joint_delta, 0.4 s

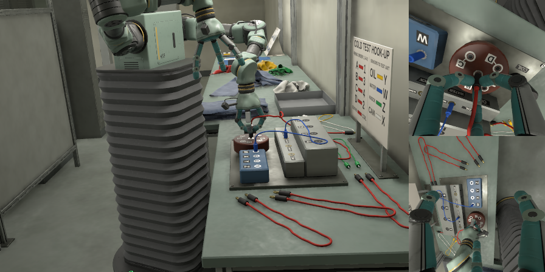R joints 121 56 -104 116 130 -106 -77, 475 -291 367, 26 -4 -97, -95 17 -26, 142, tips 0 -82 147, 71 41 147, -71 41 147. L joints 87 0 -110 85 107 -81 97, 477 -71 94, 7 -1 -100, -97 22 -7, 12, tips 0 14 133, 12 -7 134, -13 -7 134. Torso joints 456. Base. Camera 1059 -1486 561, -46 84 -29, 88 46 -8

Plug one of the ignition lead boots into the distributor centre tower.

Rt500500500i500500500m500500500 L500500500500500500500494t500480485i475514474m525514475 B500500500
